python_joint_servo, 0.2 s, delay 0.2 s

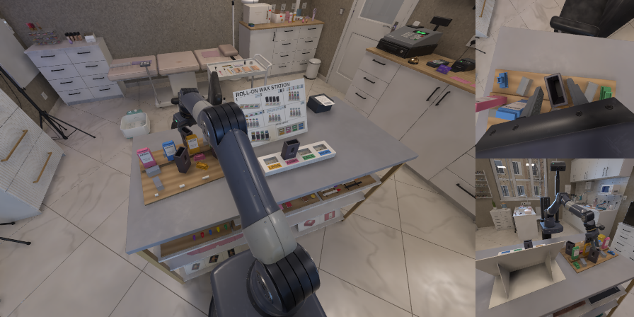R joints -9 61 38 11 54 -23, 777 151 1023, 41 22 -88, 47 -88 0, 50. Torso joints 551. Base. Head -18 48. Camera 17 129 1575, 64 -21 -74, -32 -95 0
arm.servo_j([-0.160, 1.070, 0.671, 0.191, 0.943, -0.403])
arm.gripper.move(0.050)
torso.move(0.551)
base.move(0.000, 0.000, 0.000)
head.move(-0.322, 0.831)

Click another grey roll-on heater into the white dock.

arm.servo_j([-0.161, 1.078, 0.686, 0.194, 0.919, -0.409])
